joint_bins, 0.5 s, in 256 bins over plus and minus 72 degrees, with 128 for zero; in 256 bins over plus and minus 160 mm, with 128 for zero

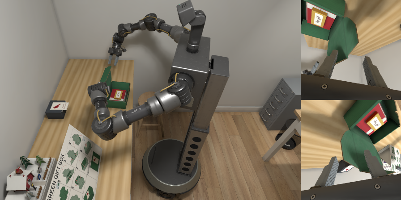R joints 88 40 -112 62 -42 43 62, 643 -292 1006, 7 65 -76, -91 35 22, 55. L joints 66 35 -71 105 -49 -21 78, 587 73 1041, 41 -60 -69, 87 49 10, 54. Torso joints 846. Base. Camera 69 969 1976, 13 -69 -71, -97 -24 5

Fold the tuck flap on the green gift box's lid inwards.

131 121 124 118 123 135 128 128 131 122 131 107 112 148 155 124 128 128 128 128
